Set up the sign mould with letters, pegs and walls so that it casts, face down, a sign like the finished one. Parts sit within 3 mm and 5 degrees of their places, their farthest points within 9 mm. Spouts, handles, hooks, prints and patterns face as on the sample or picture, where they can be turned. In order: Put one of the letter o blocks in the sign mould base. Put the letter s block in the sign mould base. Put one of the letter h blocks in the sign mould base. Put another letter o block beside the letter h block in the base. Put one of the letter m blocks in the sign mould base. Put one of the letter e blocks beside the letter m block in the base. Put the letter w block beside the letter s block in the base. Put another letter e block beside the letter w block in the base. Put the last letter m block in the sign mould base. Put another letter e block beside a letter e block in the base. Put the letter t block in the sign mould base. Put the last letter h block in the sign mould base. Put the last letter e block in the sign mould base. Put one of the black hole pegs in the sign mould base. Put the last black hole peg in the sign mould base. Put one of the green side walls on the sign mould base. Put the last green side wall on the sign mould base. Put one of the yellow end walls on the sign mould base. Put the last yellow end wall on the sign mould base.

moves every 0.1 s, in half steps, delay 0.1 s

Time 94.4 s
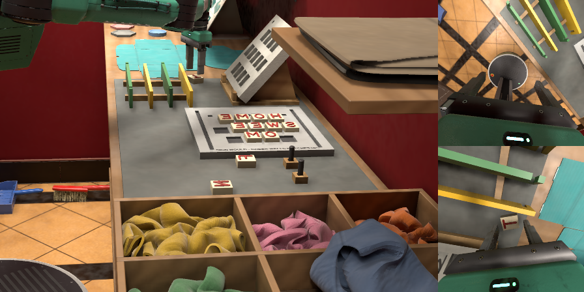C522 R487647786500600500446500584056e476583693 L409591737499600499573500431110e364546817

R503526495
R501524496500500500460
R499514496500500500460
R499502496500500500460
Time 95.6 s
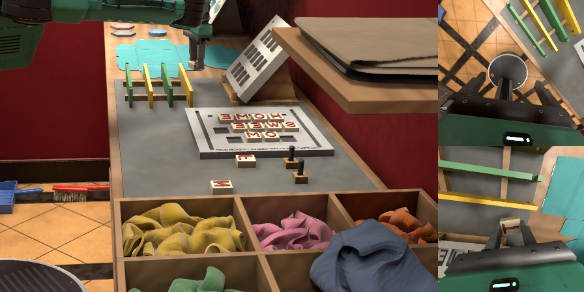C522 R488640780501600501458500591041e481580688 L409591737499600499573500431110e364546817

R513482421501566502500
R514494419501568502500
R514500417498568501500
R512498419498566501500
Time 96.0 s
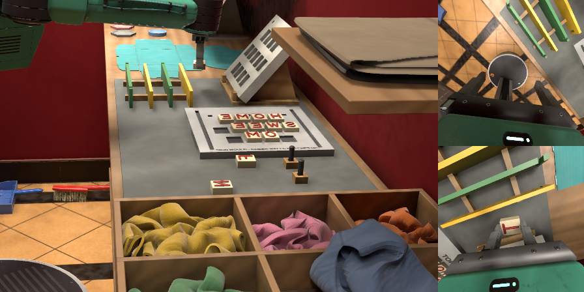C522 R491637764501600501506499600041e491579671 L409591737499600499573500431110e364546817

R511498422500566500500
R510498420500568500500
R512498419501568502500
R512498419501568502500
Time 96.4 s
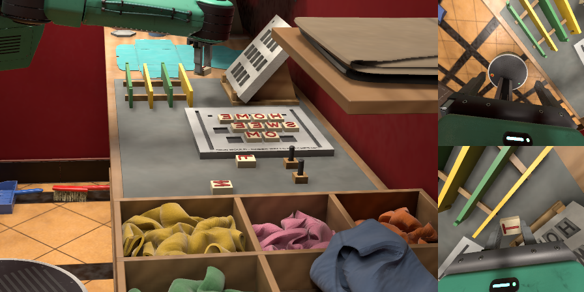C522 R494637747501600501553499585041e497580655 L409591737499600499573500431110e364546817

R512498419498568501500
R512498419498568501500
R511498422500566500500
R511498422500566500500
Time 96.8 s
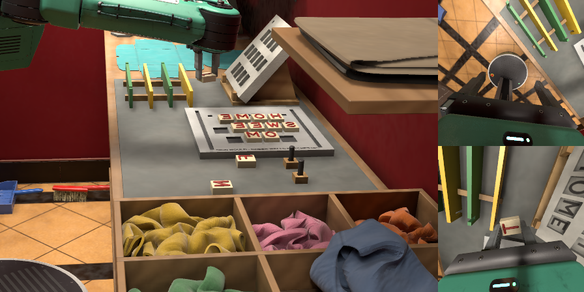C522 R497637730501600501588499548041e501582638 L409591737499600499573500431110e364546817

R513498421498568501500
R513498421498568501500
R511498422500566500500
R511498422500566500500
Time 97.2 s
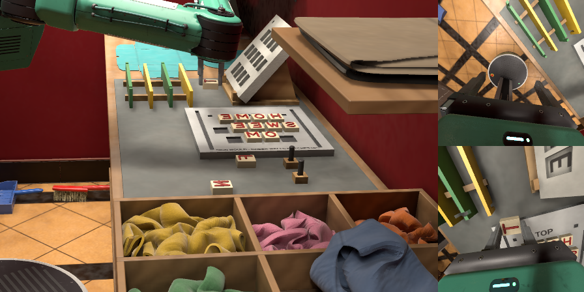C522 R500637711501600501600499494041e500582617 L409591737499600499573500431110e364546817

R511498422500568500500
R511498422500568500500
R511498422500568500500
R510498420498568501500
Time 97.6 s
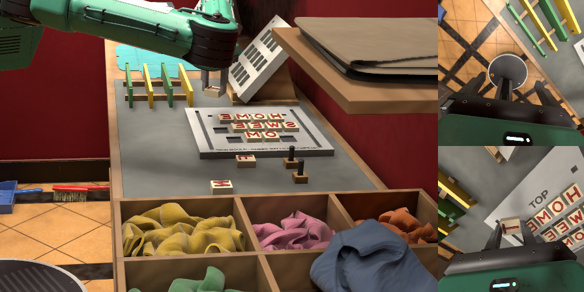C522 R503637696501600501588500452041e498582604 L409591737499600499573500431110e364546817

R511498422498566501500
R513498421500566500500
R511502422500566500500
R509506424500566500500
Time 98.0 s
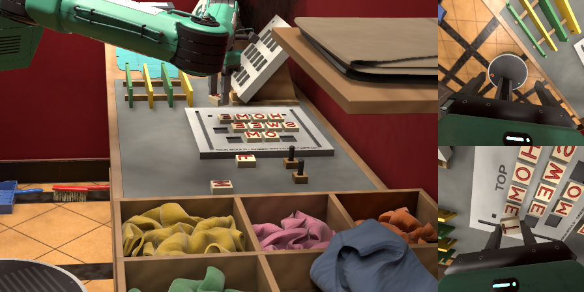C522 R506637679501600501554500416041e493581588 L409591737499600499573500431110e364546817

R508518435500558500500
R506530448500544500500
R504532470498524501500
R501526489
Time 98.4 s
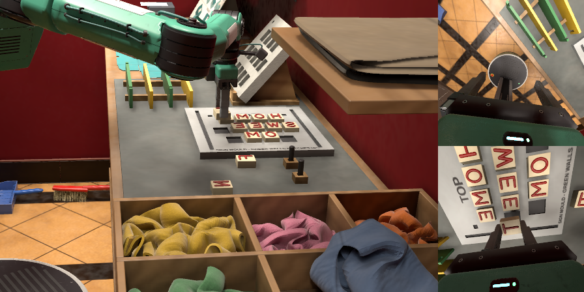C522 R508642666500600501518501402041e487579575 L409591737499600499573500431110e364546817

R498514501
R496504501499500498500
hold
hold
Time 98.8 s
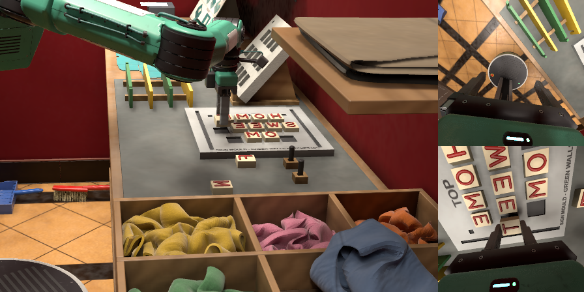C522 R508646666501600500516500401041e487580575 L409591737499600499573500432110e364546817

R498496501
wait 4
R497508503
R497516503502500501500
R496518501
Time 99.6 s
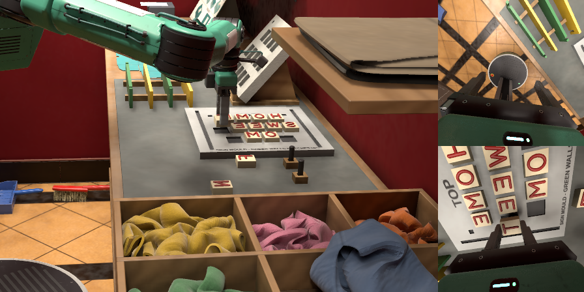C522 R508646666501600500517500401041e487580575 L409591737499600499573500431110e364546817

R496516499
R496514501
R498510501
R498504501
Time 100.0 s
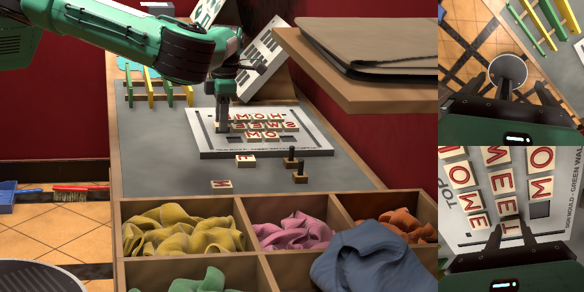C522 R507650666500600501517501401041e486582575 L409591737499600499573500431110e364546817

hold
hold
R498498499500500500515
hold
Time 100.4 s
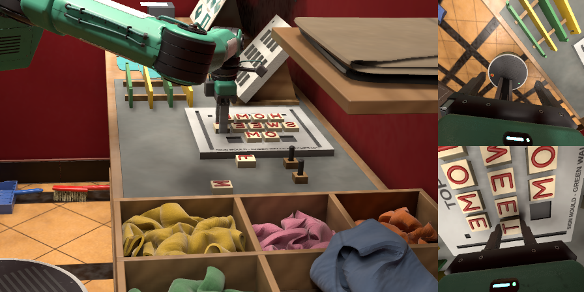C522 R508651666500600501517501401041e486582575 L409591737499600499573500431110e364546817

hold
hold
R498494501
R498476501
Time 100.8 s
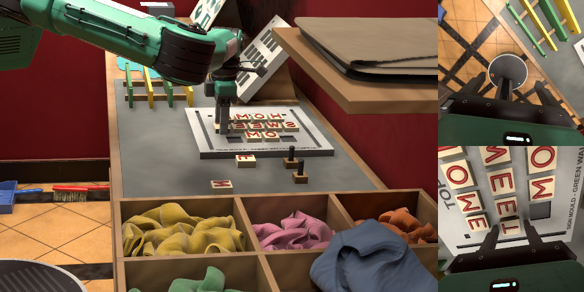C522 R508651666500600501517501401056e486582575 L409591737499600499573500431110e364546817

R499454496
R510444476499492498500
R522446454499482498500
R537462425500472500500
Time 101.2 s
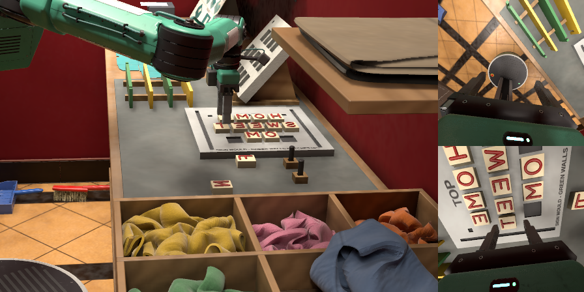C522 R509642663500600501521501402056e485579573 L409591737499600499573500431110e364546817

R548480405500464500500
R553494395498460501500
R554496393498460501500
R556496392500460500500
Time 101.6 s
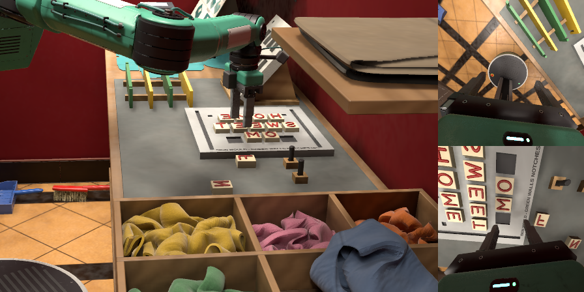C522 R520639642500600500546500411056e477573561 L409591737499600499573500431110e364546817

R556498392499460498500
R556498392499458498500
R554496393499458498500
R554496391500460500500
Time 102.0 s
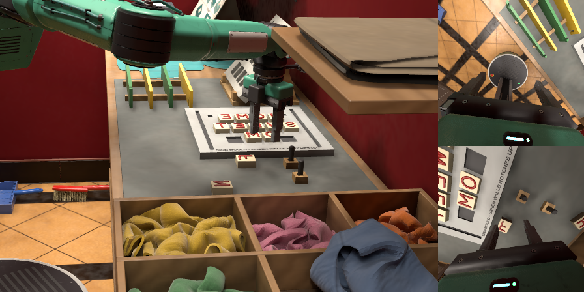C522 R533639619500600501570501429056e469568553 L409591737499600499573500432110e364546817

R554498393500460500500
R556498392499458498500
R554498393499458498500
R553500395499460498500
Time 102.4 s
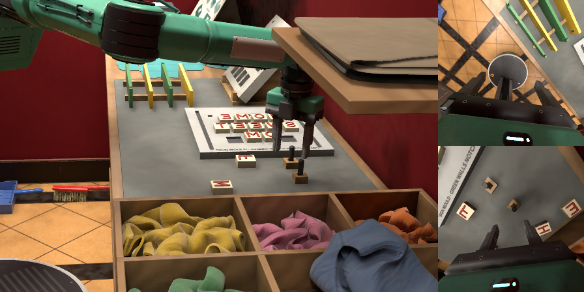C522 R545639595500600501588501453056e465566549 L409591737499600499573500431110e364546817

R549506403499462498500
R539522424499470498500
R526536447498480499500
R513534473498488499500
